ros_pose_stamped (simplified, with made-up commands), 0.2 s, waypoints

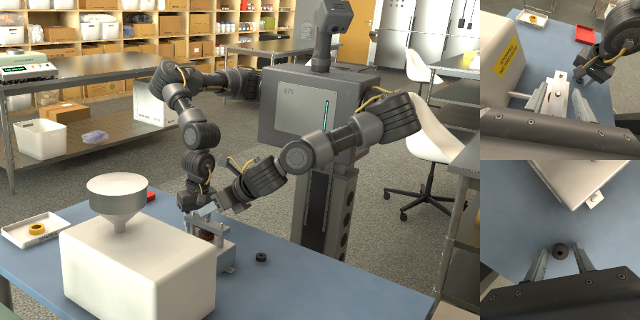R 525 -113 855, 0 0 -100, 88 -48 0, 47. L 620 12 1000, 0 -77 -64, -100 0 0, 48. Base. Camera 1436 659 1516, -77 -53 -34, -58 81 5
right_pose: {position: {x: 0.5246, y: -0.1135, z: 0.8554}, orientation: {x: -0.860, y: -0.511, z: 0.000, w: 0.002}}
right_gripper: {position: 0.0475}
left_pose: {position: {x: 0.6203, y: 0.0117, z: 0.9995}, orientation: {x: 0.641, y: -0.642, z: 0.297, w: 0.300}}
left_gripper: {position: 0.0483}
base: {forward: 0.0000, left: 0.0000, turn_left: 0.000}

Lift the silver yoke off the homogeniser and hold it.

right_pose: {position: {x: 0.5240, y: -0.1140, z: 0.8571}, orientation: {x: -0.858, y: -0.513, z: 0.000, w: 0.002}}
left_pose: {position: {x: 0.6201, y: 0.0119, z: 1.0000}, orientation: {x: 0.643, y: -0.640, z: 0.298, w: 0.298}}
base: {forward: 0.0000, left: 0.0000, turn_left: 0.001}
